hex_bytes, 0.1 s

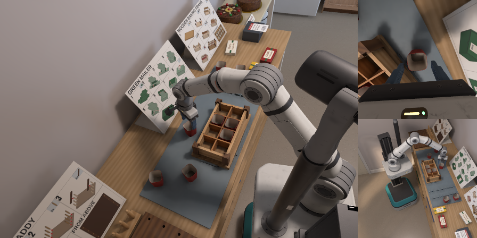R -94 936 696, -1 100 0, -59 0 81, 69. Base. Camera 1033, -12 79 61, 99 15 0

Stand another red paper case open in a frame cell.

8008018488008008005FC800800800
